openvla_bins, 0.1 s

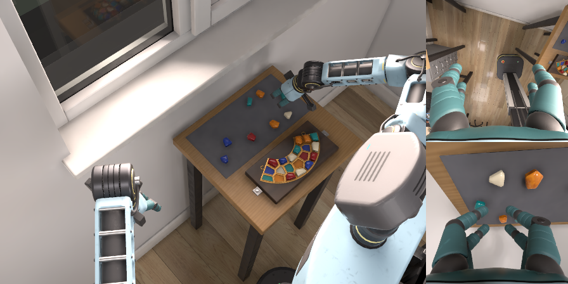R 230 -152 1583, -28 18 94, -77 54 -33, 28, tips 18 -22 131, 19 22 131, -19 22 131, -19 -22 131. L -174 179 1016, -2 49 87, 58 -71 41, 112, tips 19 66 131, 19 -66 131, -19 -66 131, -19 66 131. Base. Camera 1366, 2 -49 -87

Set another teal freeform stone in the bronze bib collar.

130 123 133 128 134 139 64 128 128 128 128 128 128 128 128 128 128 128 128 128 128 128 128 128 128 255 128 128 128 128 128 128 128 128 128 128 128 128 128 128 128
